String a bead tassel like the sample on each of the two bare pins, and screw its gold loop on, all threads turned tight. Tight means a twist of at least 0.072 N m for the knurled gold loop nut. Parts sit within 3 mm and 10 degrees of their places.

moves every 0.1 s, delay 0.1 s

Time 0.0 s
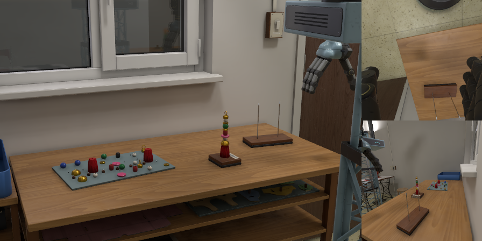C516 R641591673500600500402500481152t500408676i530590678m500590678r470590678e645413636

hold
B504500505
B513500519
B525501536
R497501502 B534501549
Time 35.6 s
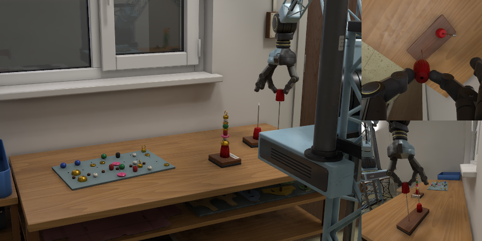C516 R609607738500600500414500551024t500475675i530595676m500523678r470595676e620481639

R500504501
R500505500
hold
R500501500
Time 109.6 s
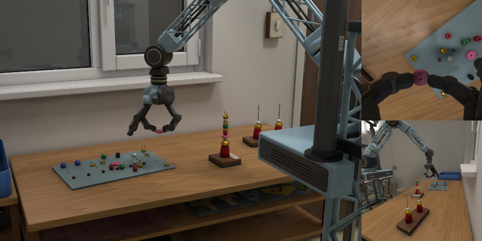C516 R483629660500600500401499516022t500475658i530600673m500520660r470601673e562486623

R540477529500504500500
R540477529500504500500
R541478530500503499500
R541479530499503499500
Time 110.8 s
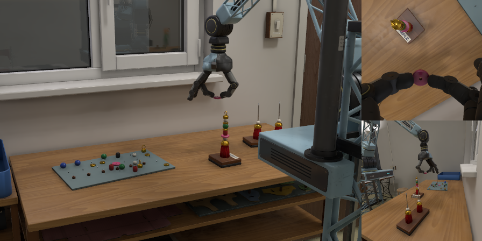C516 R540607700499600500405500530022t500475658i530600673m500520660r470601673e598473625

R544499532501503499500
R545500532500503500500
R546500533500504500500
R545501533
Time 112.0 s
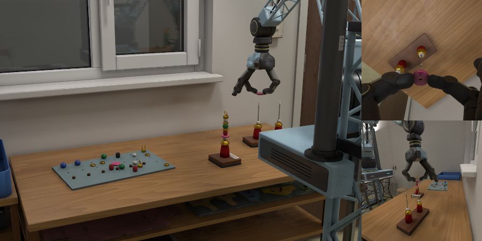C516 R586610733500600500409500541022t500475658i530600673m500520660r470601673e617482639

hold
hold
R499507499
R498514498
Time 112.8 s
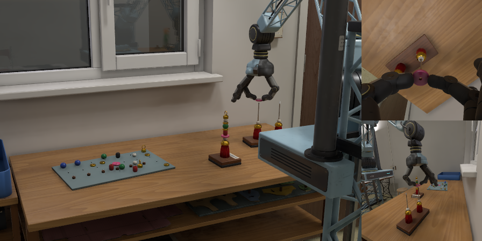C516 R585617732500600500409500541022t500475658i530600673m500520660r470601673e616484642

R500506501
R500505501
R501505501
R501505500
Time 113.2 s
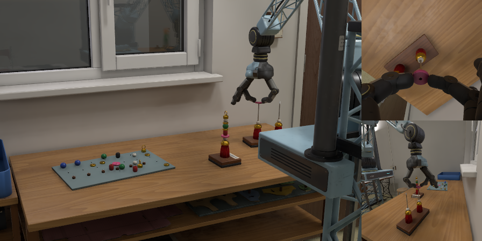C516 R585620732500600500409500541022t500475658i530600673m500520660r470601673e616485643

hold
hold
hold
R500506500
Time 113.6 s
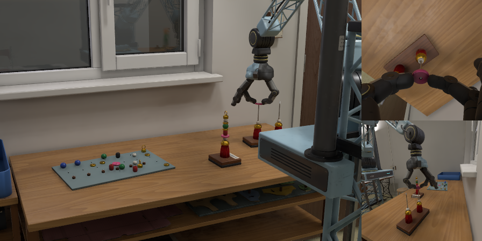C516 R585621732500600500409500541022t500475658i530600673m500520660r470601673e616485643

R500513500
R500522500
R500527500
R500529500
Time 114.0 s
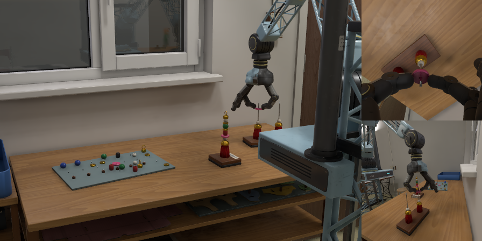C516 R585628732500600500409500541022t500475658i530600673m500520660r470601673e616488646

R500526500t500502499m500496499
R500520499t500501500m500499500
R500514499t500499500m500501500
R500507500
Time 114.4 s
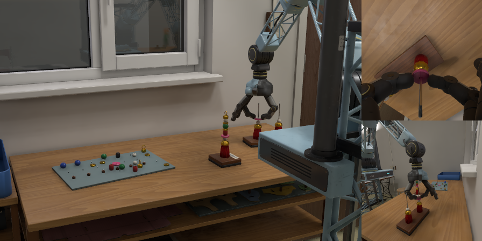C516 R585638732500600500409500541022t500475658i530600673m500520660r470601673e614493651

Rt500498500m500502500
Rt500498500
Rt500496500m500504500
Rt500496500m500504500
Rt500498500i500508496m500504500r500508496
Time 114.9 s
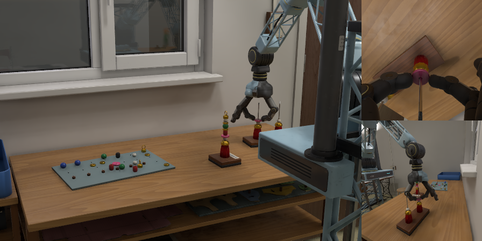C516 R585640732500600500409500541026t500472658i530600673m500522660r470601673e614494651

R500498500i500515491r500514491
R500491500t500501500i500516490r500516489
R500481500i500515489r500515489
R500469500i500510492
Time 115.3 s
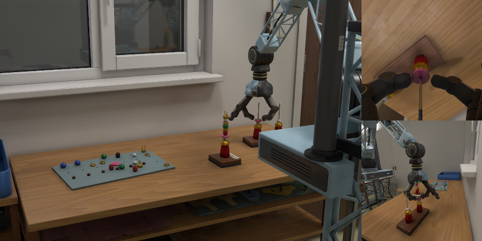C516 R585638732500600500409500541032t500470658i530613666m500526660r470613666e614493651

R500460500t500499500i500507494m500502500r500507495
R500458500t500496500m500505500
R499461499t500495500m500505500r500502498
R494470497499498500500i500501499
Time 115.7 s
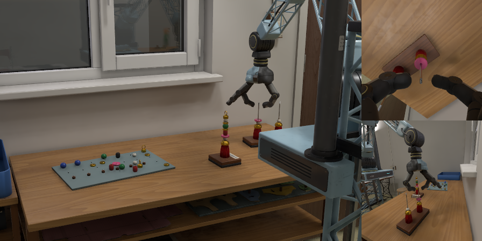C516 R585622732500600501409500541034t500470658i530623658m500528660r470624657e616486644

R487479494499496500500
R475489489499495500500r500504497
R464497482500494500500
R456504479500492500500r500503497
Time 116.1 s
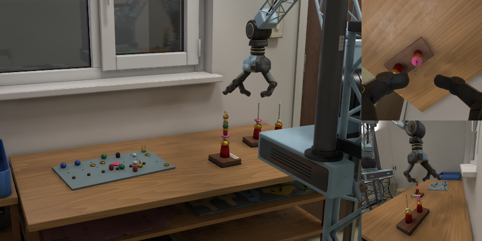C516 R579612729500600500407500536041t500467658i530624657m500531660r470622660e614481639

R453508477500491500500
R453511477500492500500
R453511476500492500500
R453511476500491500500
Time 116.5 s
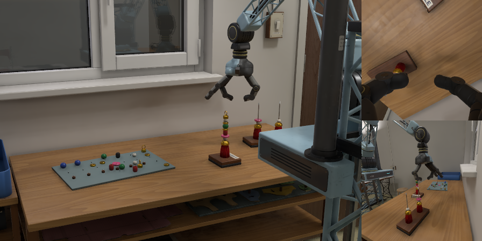C516 R559616720500600500403500524042t500466658i530624657m500531660r470625657e606481637

R453511477500491501500
R453512477500492501500
R453512477500492500500
R452512476500491500500
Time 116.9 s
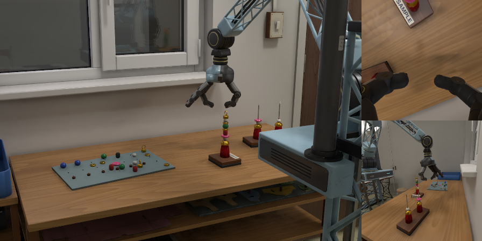C516 R538621710500600500401500512042t500466658i530624657m500531660r470625657e596483637

R453511476500491500500e479510503
R454511477500492500500e478511504
R453511478500492501500e475511502
R452511476500491501500
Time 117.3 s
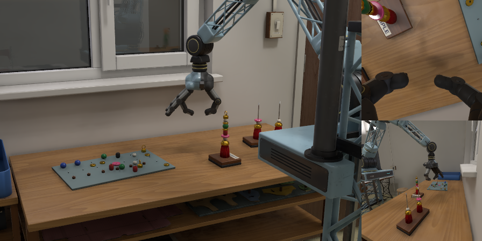C516 R517626700501600500400501498042t500466658i530624657m500531660r470625657e585487639

R453512476500491500500
R454512477500492500500
R454512477500492501500
R453511477500491501500
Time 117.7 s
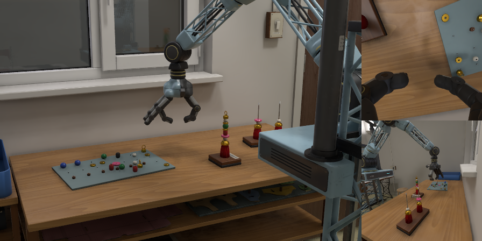C516 R496631690501600500401501485042t500466658i530624657m500531660r470625657e573493639

R453511477500491501500
R453512476500492501500
R453511477500492500500
R453511477500491500500
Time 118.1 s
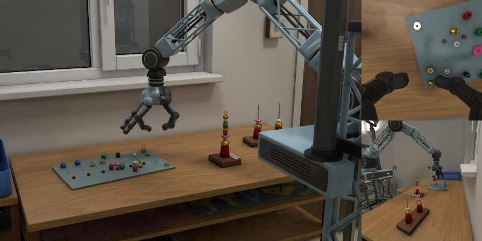C516 R475636680500600500404500472042t500466658i530624657m500531660r470625657e560501638

R453512477500491501500
R454513477501492501500
R455513477501492501500
R460516479500492501500
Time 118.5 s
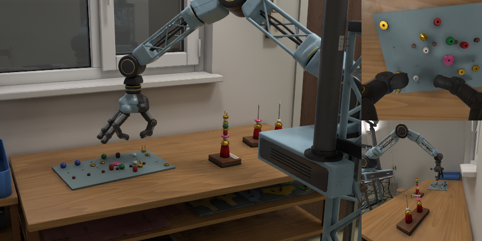C516 R454641670501600500408500460042t500466658i530624657m500531660r470625657e545511635

R468517484500493501500
R480516491500495501500
R491514495
R498508498500499501500
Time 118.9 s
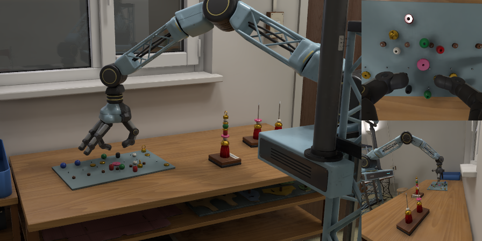C516 R440649663501600500413500451042t500466658i530624657m500531660r470625657e535522633

hold
hold
hold
R500508500
